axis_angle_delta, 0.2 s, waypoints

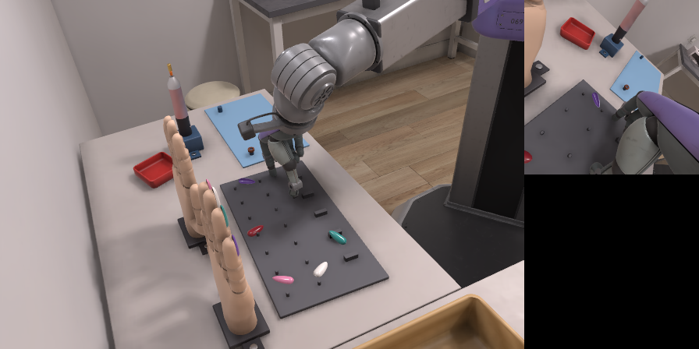R 619 -299 826, 10 15 -98, -57 -81 -18, 43, tips 15 5 121, 16 90 122, 6 37 86, -8 32 78, -18 32 70. Base. Camera 1126 35 1312, -64 -47 -61, -52 85 -11

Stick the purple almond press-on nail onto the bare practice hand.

position: -0.1 0.1 0.0; rotation: 0.95 0.17 -0.26 0.2; gripper: 4.3; thumb: 0.0 0.0 0.0; index: -0.1 -0.1 -0.1; middle: 0.0 0.0 0.0; ring: 0.0 0.0 -0.1; little: 0.0 0.0 0.0
base: 0.0 0.0 0.0
